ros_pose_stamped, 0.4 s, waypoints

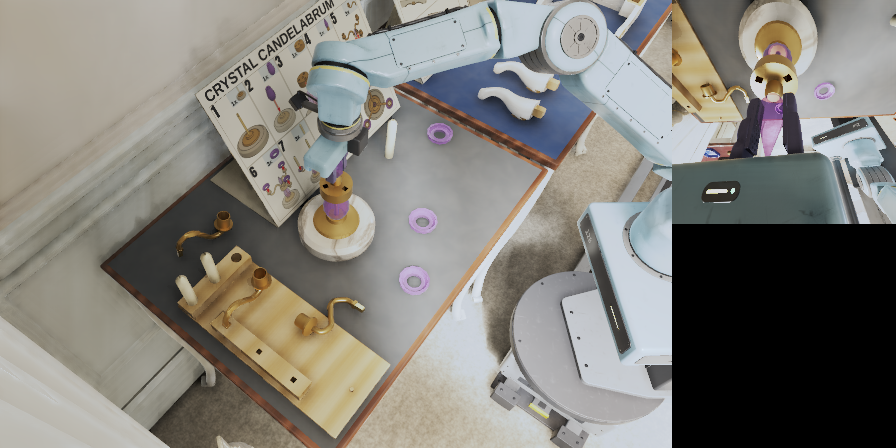R 700 -47 186, 1 0 -100, -51 -86 0, 24. Camera 708 526 878, 0 -55 -84, -100 1 -1
pose: {position: {x: 0.7003, y: -0.0475, z: 0.1857}, orientation: {x: -0.964, y: 0.265, z: -0.002, w: 0.001}}
gripper: {position: 0.0235}

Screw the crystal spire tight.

pose: {position: {x: 0.6944, y: -0.0393, z: 0.1837}, orientation: {x: -0.804, y: 0.594, z: 0.002, w: 0.001}}
gripper: {position: 0.0000}
